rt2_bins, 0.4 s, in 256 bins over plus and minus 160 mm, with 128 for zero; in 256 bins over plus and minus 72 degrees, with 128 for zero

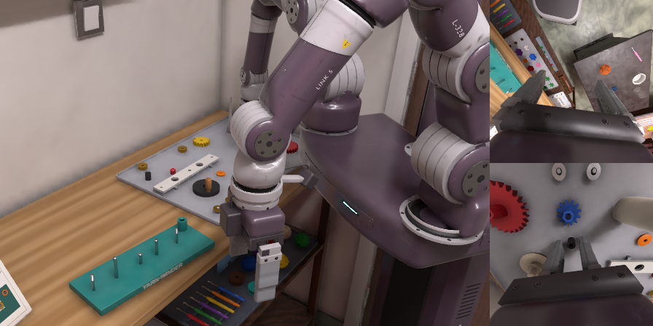R 85 -555 33, 0 0 -100, 71 70 0, 31. L 378 168 233, 0 0 -100, 0 100 0, 94. Base. Camera 623 717 743, -33 -81 -48, -93 36 5

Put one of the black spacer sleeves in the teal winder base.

0 128 129 121 128 128 128 170 128 128 128 128 128 128 0 128 128 128
